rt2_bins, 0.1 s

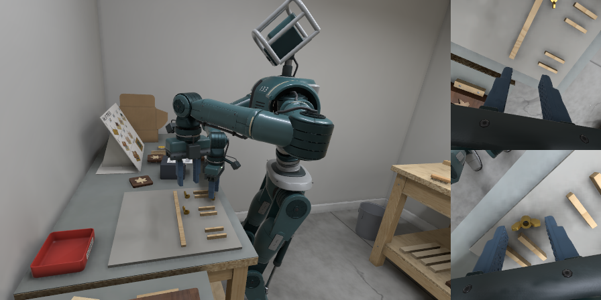R 284 166 44, 0 0 -100, 25 97 0, 49. L 355 384 196, -3 1 -100, -87 -50 2, 36. Base. Camera 274 998 498, -3 -95 -32, -100 0 7

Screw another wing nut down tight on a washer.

0 128 128 125 128 128 128 141 128 128 128 128 128 128 172 128 128 128
